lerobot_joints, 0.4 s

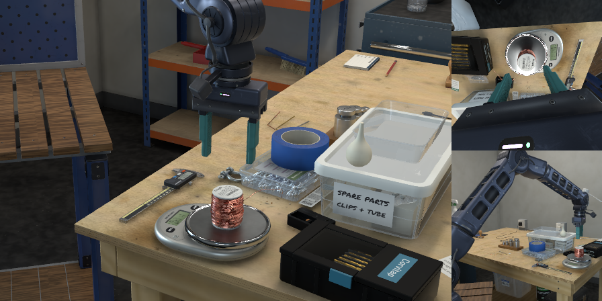R joints -42 40 -10 77 7 64 65, 833 408 169, 0 -1 -100, -57 -82 0, 66. Camera 1918 93 664, -88 25 -40, 27 96 2
{"j1.pos": -41.6, "j2.pos": 40.4, "j3.pos": -10.5, "j4.pos": 76.5, "j5.pos": 7.3, "j6.pos": 63.9, "j7.pos": 65.4, "grip.pos": 60}

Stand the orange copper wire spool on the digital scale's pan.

{"done": true}
